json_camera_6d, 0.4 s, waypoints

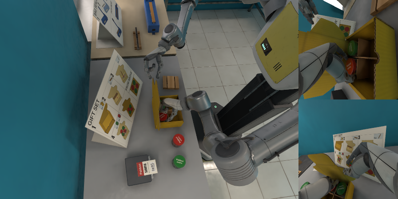R 23 -118 865, 7 99 14, -99 8 -10, 9, tips 16 33 134, 17 68 135, 7 47 81, -11 44 71. L 72 86 932, -40 74 54, 78 59 -22, 39, tips 13 -14 134, 16 -89 136, 7 -49 68, -11 -46 61. Base. Camera 1734, 5 -46 -89
{"right": {"position": [0.023, -0.118, 0.865], "rotation": [0.111, 0.132, -0.985, -0.992, 0.081, -0.101], "gripper": 0.009, "thumb": [0.016, 0.033, 0.134], "index": [0.017, 0.068, 0.135], "middle": [0.007, 0.047, 0.081], "ring": [-0.011, 0.044, 0.071]}, "left": {"position": [0.072, 0.086, 0.932], "rotation": [0.476, -0.335, 0.813, 0.782, 0.585, -0.216], "gripper": 0.039, "thumb": [0.013, -0.014, 0.134], "index": [0.016, -0.089, 0.136], "middle": [0.007, -0.049, 0.068], "ring": [-0.011, -0.046, 0.061]}, "base": [0.000, 0.000, 0.000]}

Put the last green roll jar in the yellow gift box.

{"right": {"position": [0.023, -0.118, 0.865], "rotation": [0.111, 0.132, -0.985, -0.992, 0.081, -0.101], "gripper": 0.009, "thumb": [0.015, 0.033, 0.134], "index": [0.016, 0.069, 0.136], "middle": [0.006, 0.047, 0.081], "ring": [-0.011, 0.044, 0.072]}, "left": {"position": [0.074, 0.068, 0.897], "rotation": [0.475, -0.335, 0.814, 0.782, 0.585, -0.216], "gripper": 0.039, "thumb": [0.013, -0.014, 0.134], "index": [0.017, -0.089, 0.136], "middle": [0.007, -0.048, 0.070], "ring": [-0.011, -0.045, 0.062]}, "base": [0.000, 0.000, 0.000]}
